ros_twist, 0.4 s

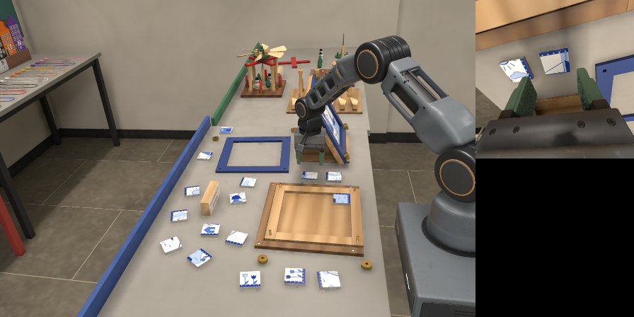R 410 -407 74, -1 -1 -100, 100 -5 -1, 62. Base. Camera 346 783 775, 22 -84 -50, -98 -20 -9

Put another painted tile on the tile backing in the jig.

twist: {linear: {x: 0.002, y: 0.001, z: -0.020}, angular: {x: 0.00, y: 0.00, z: 0.00}}
gripper: {position: 0.062}
cmd_vel: {linear: {x: 0.000, y: 0.000}, angular: {z: 0.000}}
